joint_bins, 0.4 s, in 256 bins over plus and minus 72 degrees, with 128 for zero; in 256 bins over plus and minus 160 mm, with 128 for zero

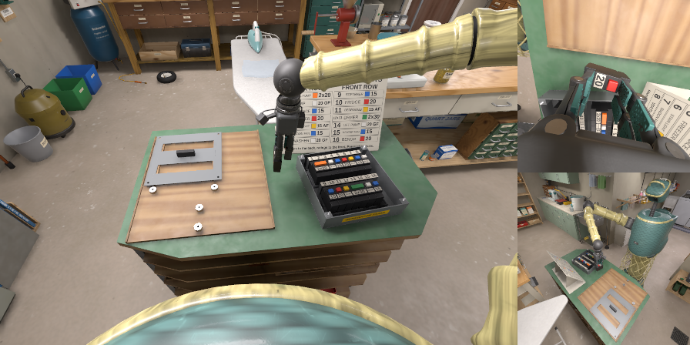R joints 118 35 58 112 -73 -68 -19, 678 -88 1063, 1 1 -100, 100 -7 1, 41. Torso joints 719. Base. Head -1 48. Camera 129 -2 1565, 67 -1 -74, -2 -100 0

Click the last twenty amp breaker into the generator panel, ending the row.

133 153 121 137 122 122 104 71 128 128 128 128 128 128
